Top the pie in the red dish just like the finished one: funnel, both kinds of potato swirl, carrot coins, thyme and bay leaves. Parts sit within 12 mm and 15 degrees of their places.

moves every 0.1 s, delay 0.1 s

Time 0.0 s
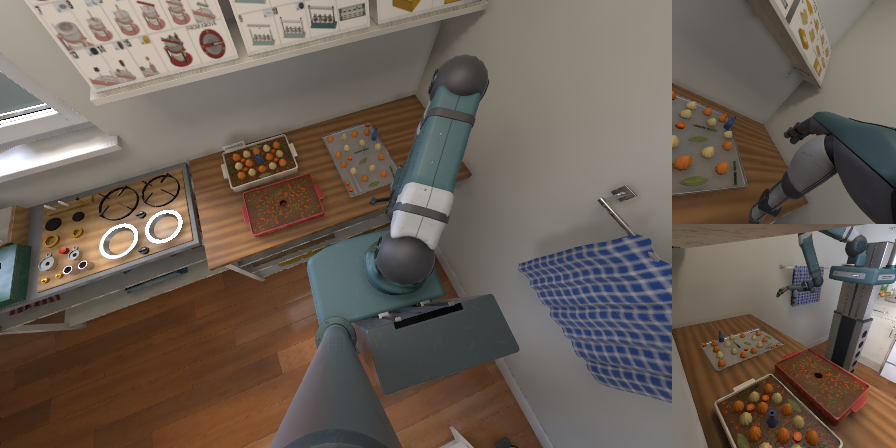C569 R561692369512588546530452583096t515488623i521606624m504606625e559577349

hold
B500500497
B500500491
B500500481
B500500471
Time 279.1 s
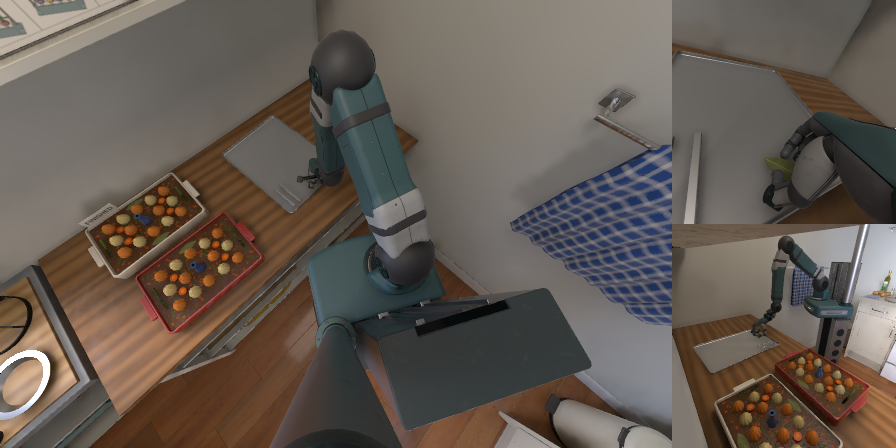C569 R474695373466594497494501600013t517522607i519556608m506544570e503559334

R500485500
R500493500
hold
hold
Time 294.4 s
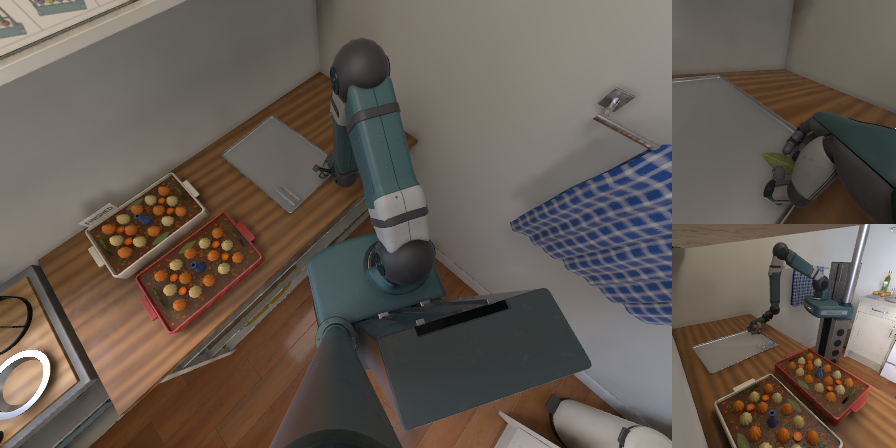C569 R486698387449585515527500596012t518526606i518563607m507543575e511567344

Rt499501499i500498499m500500498
R500501500m500500497
R500497500t499502500m500500497
R500492500m500500497
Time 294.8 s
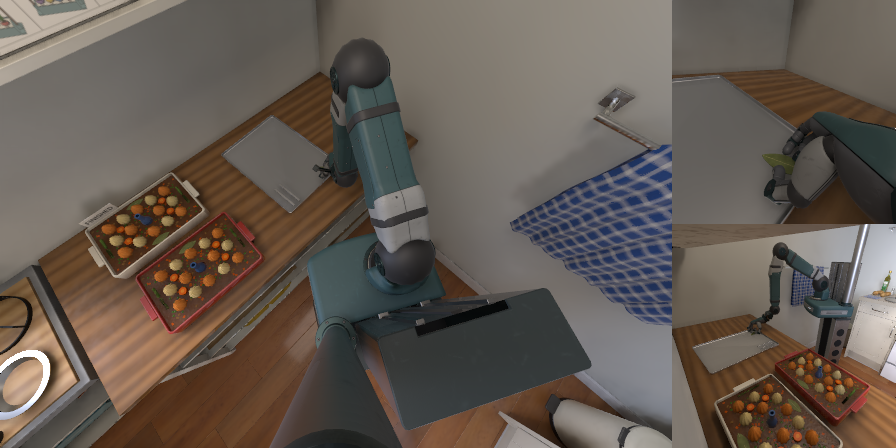C569 R486698387449585514527500596012t518526606i518563607m507544573e511567344

R500486500
R500483499m500500497
R500482499
R500486500
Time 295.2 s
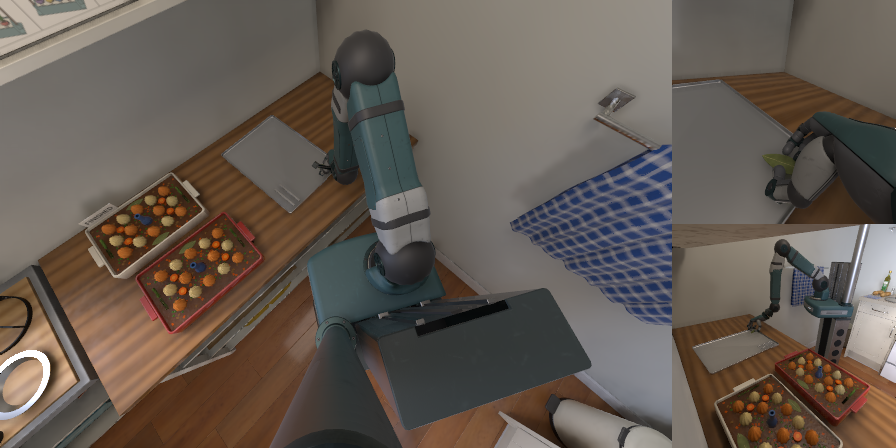C569 R486693386449585514527500596011t517527607i518563608m507544570e512562340

R500493500
hold
hold
hold
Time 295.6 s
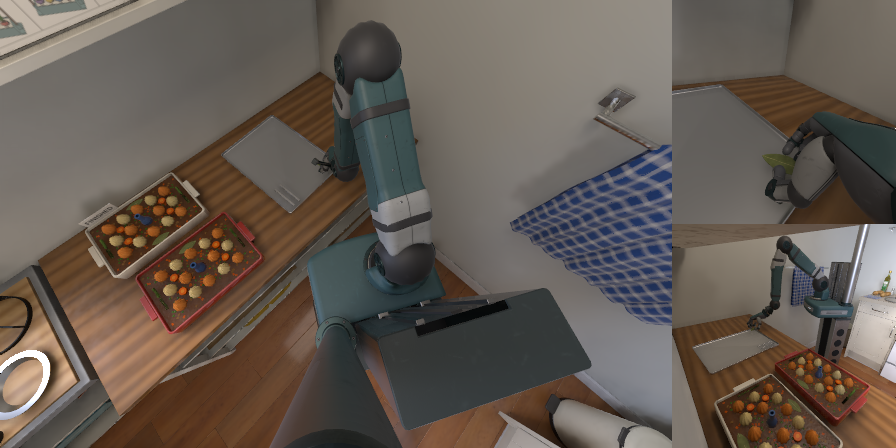C569 R487689386449585514527500596011t517527607i518563608m507544568e513559338

hold
R500489500
R500475500
R499461499500499499500
R496455496499497497500
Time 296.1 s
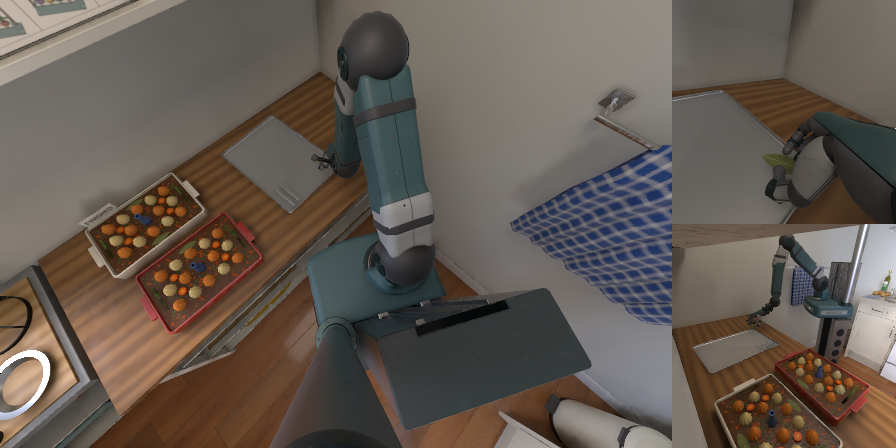C569 R487682386449585514527500596011t517527607i518563608m507544568e514555335

R491462489498492494500
R486473484497488491500
R484485482496485489500
R484493481496485489500
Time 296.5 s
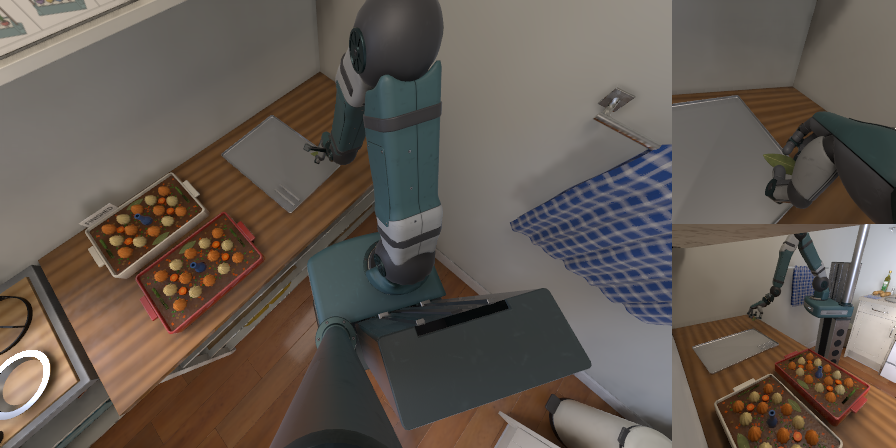C569 R483668381457590506514501599011t517527607i518563608m507544568e517541319

R483497481497484490500
R483499481497484490500
R483499481497484490500
R483499481497484490500
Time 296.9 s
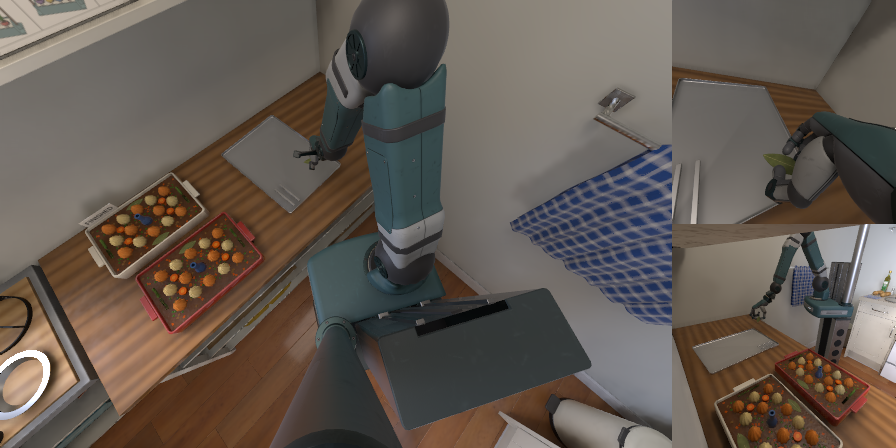C569 R477667372472596493491505599011t517527607i518563608m507544568e516538313

R484500481497484491500
R484500481497484491500
R484500481497484491500
R484500481497483491500
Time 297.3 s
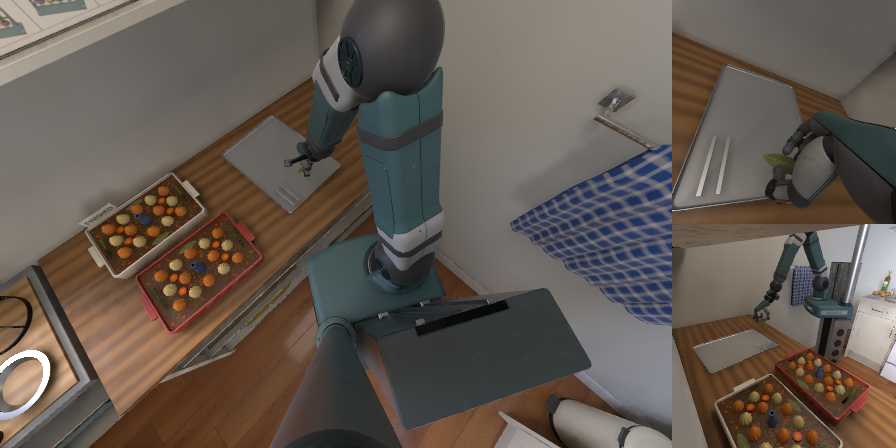C569 R471667364489598484469511594011t517527607i518563608m507544568e514536309

R484500481498483492500
R484499481498483492500
R484499481498483492500
R484500481498484493500
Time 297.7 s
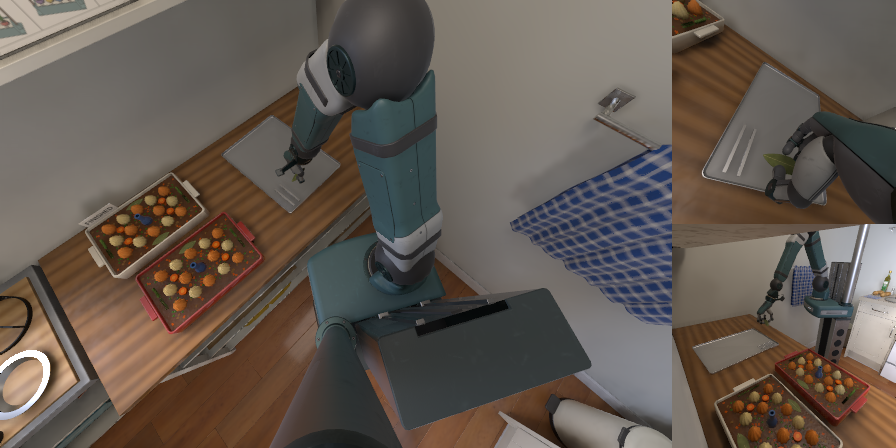C569 R466667356506598481448519583011t517527607i518563608m507544568e511536306

R485501481498484493500
R485500481498483493500
R485500481498483492500
R485500481498483493500
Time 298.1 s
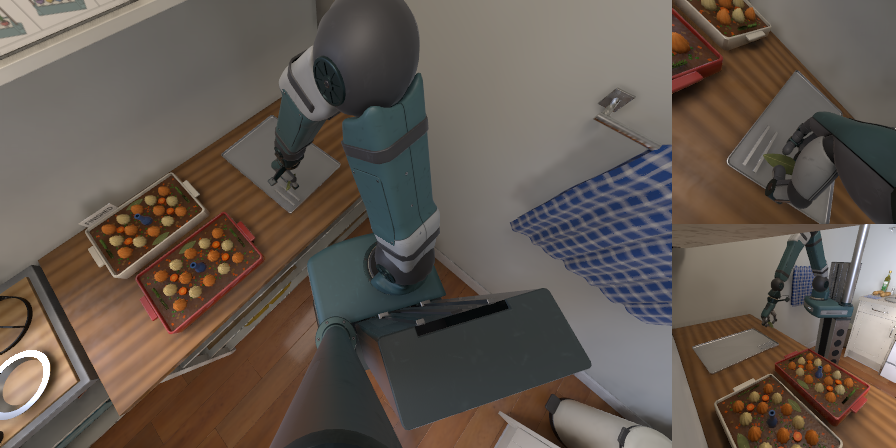C569 R461667348521596482431528567011t517527607i518563608m507544568e508536304

R485501480498483493500
R485501480498483493500
R486500481498483493500
R486500481498483494500
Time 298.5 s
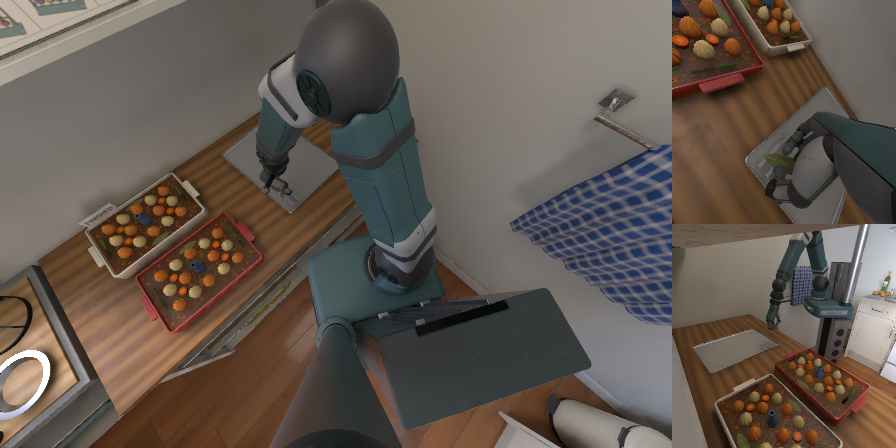C569 R455667341536592486420538547011t517527607i518563608m507544568e503537303

R486500480498483494500
R486500481498482494500
R487501481498482494500
R487501481498483494500
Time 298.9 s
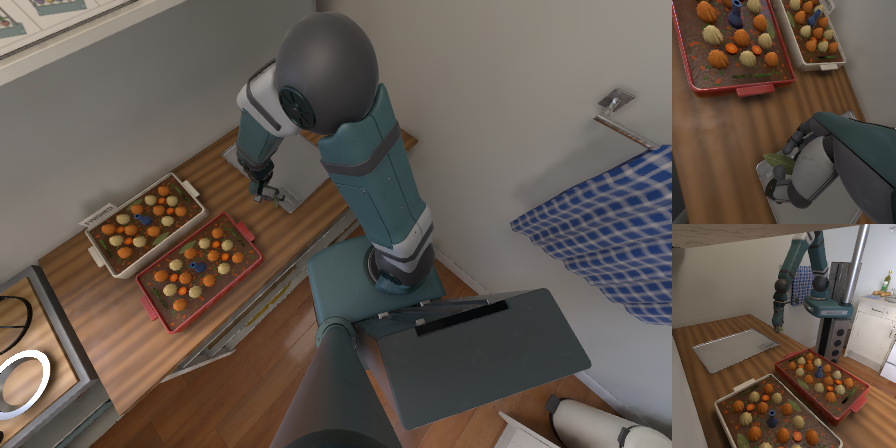C569 R450667333547588495414546523011t517527607i518563608m507544568e499539301

R487500480498483494500
R487500481498483494500
R487500481498482494500
R488501481498482494500
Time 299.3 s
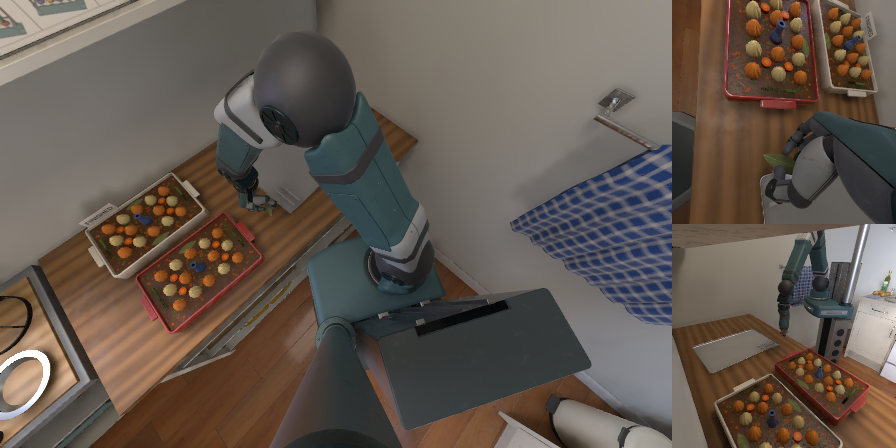C569 R445667325554584506416554499011t517527607i518563608m507544568e493541298

R488501481498483494500
R488500481498483494500
R488500481498483494500
R488500482497482495500
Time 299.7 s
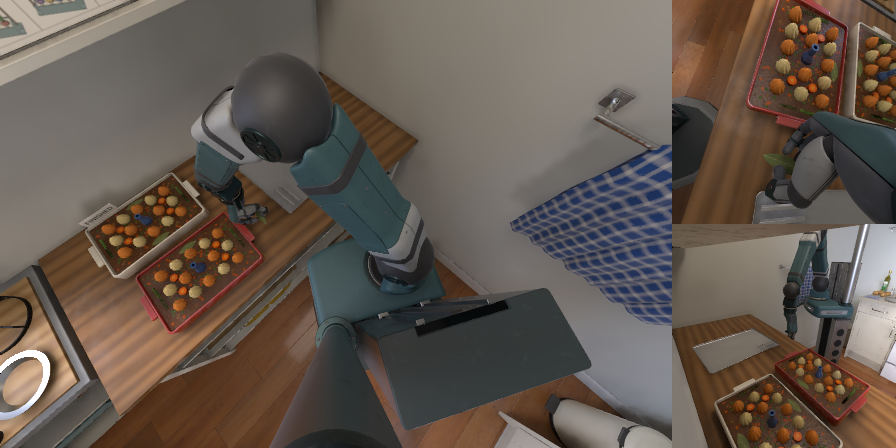C569 R440667318558579518425561475011t517527607i518563608m507544568e488544295

R488501482497482495500
R488501482497483494500
R489501481497483494500
R489500482497483495500
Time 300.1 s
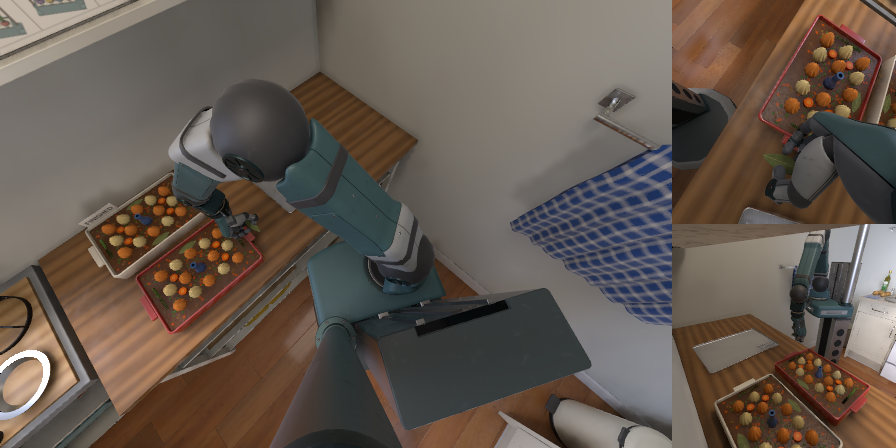C569 R435667310559575530439565455011t517527607i518563608m507544568e482547292

R489500482497483495500
R489500482497483494500
R489500482496483494500
R489500482496483494500
